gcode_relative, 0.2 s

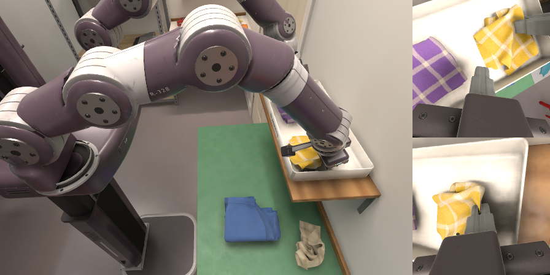R 662 -86 1145, 37 33 -87, 23 -94 -25, 3. L 613 58 1206, 29 -38 -88, -56 -81 17, 0. Base. Camera 363 -461 1653, -4 68 -73, 100 -2 -7

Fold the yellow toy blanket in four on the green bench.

T1 G91 G1 X0.0 Y0.0 Z0.0 A0.0 B0.0 C0.0 S2.2
T2 G91 G1 X0.0 Y0.0 Z0.0 A0.0 B0.0 C0.0 S0.1
